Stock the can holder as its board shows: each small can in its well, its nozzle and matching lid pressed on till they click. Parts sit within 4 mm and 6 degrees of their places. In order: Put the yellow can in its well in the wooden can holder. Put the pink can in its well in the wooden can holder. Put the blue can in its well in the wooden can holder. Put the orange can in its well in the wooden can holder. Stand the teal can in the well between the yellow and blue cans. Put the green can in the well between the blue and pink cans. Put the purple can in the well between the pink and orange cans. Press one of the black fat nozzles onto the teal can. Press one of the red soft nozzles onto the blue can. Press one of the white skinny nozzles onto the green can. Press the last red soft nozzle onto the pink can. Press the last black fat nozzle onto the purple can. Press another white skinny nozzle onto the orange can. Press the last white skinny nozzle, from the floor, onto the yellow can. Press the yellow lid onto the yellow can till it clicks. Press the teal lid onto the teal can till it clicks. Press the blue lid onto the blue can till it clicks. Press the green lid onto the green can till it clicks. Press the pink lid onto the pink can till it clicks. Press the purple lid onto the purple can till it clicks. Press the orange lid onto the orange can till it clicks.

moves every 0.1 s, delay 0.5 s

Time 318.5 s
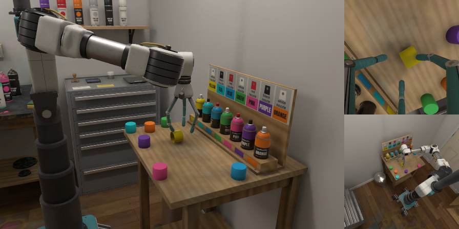C519 R514607529500600500420500560080t500454700i540523699m460523699e495525440

R487508495
R487509496i499500500
R488509496
R488508496
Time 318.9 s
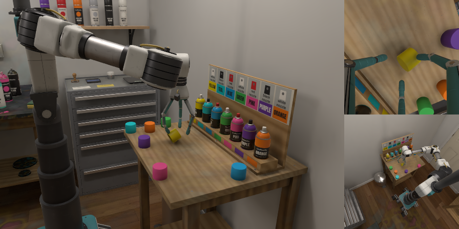C519 R509609527500600500420500560080t500454700i541524699m460523699e494526437

R487505495
R486500495
R488489495
R490478497
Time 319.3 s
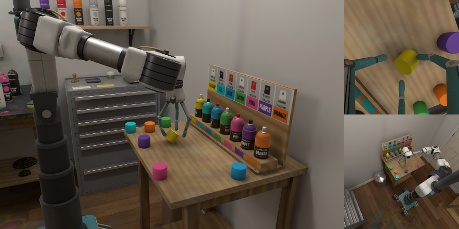C519 R505611525500600500420500560080t500454700i541523699m460523699e493527435

R494472498
R495472499500499500500
R497479500
hold
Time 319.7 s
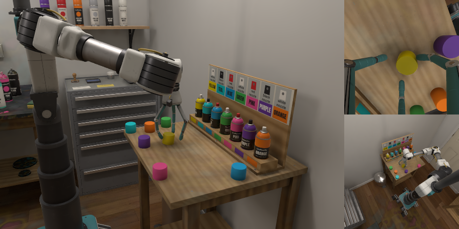C519 R502613524500600500420500560080t500454700i540524699m460523699e492529433

hold
hold
hold
R497504500t500503500i498498500m502498500
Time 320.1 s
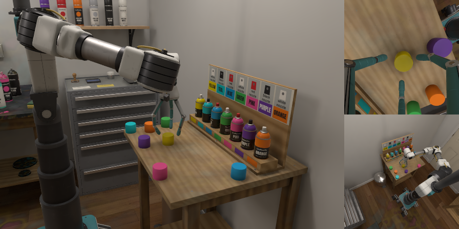C519 R500607522500600500420500560080t500454700i540523699m460523699e492526432

R495509500t500505500i496497500m504497500
R494509500t500505500i496497500
R496506500t500505500i496498500m504498500
Rt500504500i496498500m504498500
Rt500505499i494497499m506497499
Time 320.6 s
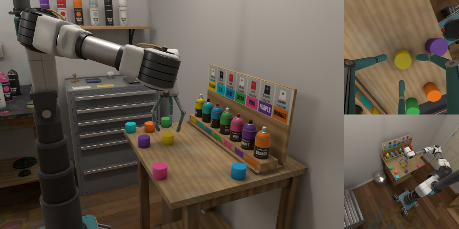C519 R499604523500600500420500560080t500454700i540523699m460523699e493525431

Rt500501500i498499500m501499500
Rm500500501
R499500501m499500501
R499508501
